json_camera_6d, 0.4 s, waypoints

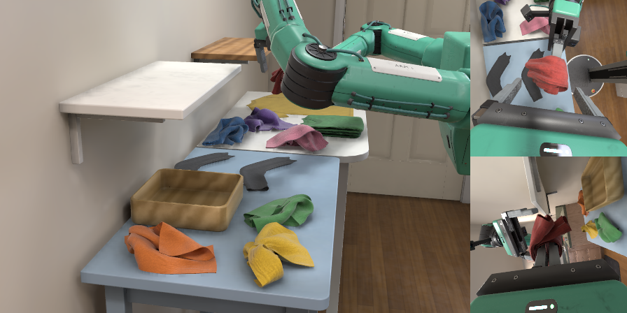R 151 -206 1461, -50 22 -84, -1 96 26, 4. L 127 -222 1425, 20 76 62, 87 16 -47, 110. Base. Camera 1328, 1 -95 -31
{"right": {"position": [0.151, -0.206, 1.461], "rotation": [-0.867, -0.143, 0.478, -0.013, 0.964, 0.265], "gripper": 0.004}, "left": {"position": [0.127, -0.222, 1.425], "rotation": [0.452, -0.635, 0.627, 0.870, 0.157, -0.468], "gripper": 0.110}, "base": [0.000, 0.000, 0.000]}

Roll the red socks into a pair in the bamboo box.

{"right": {"position": [0.151, -0.206, 1.460], "rotation": [-0.867, -0.145, 0.477, -0.015, 0.964, 0.267], "gripper": 0.000}, "left": {"position": [0.134, -0.189, 1.455], "rotation": [0.451, -0.635, 0.627, 0.870, 0.156, -0.468], "gripper": 0.110}, "base": [0.000, 0.000, 0.000]}
